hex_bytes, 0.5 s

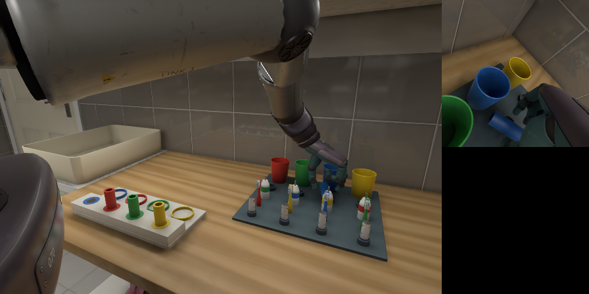R 275 303 608, 0 100 0, 97 0 -25, 25, tips 15 19 124, 15 75 125, 6 43 75, -10 40 66, -21 39 59. Base. Camera 351, -1 29 96, 100 3 0

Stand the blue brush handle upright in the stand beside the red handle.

7FD7FC857800800800BDB800800800800800800800800800800800800800800800800800800
